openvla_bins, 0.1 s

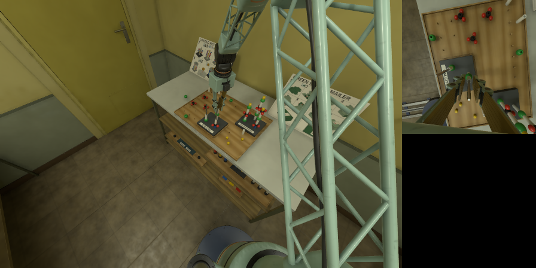R 111 -169 934, 0 60 80, 89 -37 27, 26. Base. Camera 784, 0 -60 -80

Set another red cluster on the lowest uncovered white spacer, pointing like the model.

127 123 122 128 128 128 37 128 128 128
